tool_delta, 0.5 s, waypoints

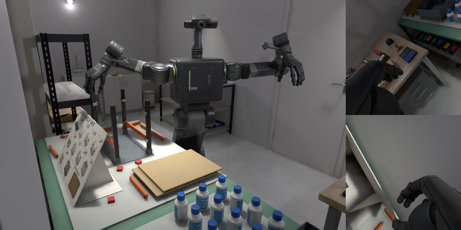R -374 230 1103, -22 96 17, -60 0 -80, 29, tips 15 25 125, 24 68 125, 6 69 125, -9 40 66, -21 39 60. L 571 191 1163, 1 100 0, -24 0 97, 96, tips 15 12 123, 21 -106 124, 4 -106 125, -13 -107 122, -28 -104 102. Base. Camera 598, 0 30 95, 100 0 0

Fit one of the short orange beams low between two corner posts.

R440551466493434492510t500495500i500505500m500505500r500500500l500500500 L500499500 B500500500
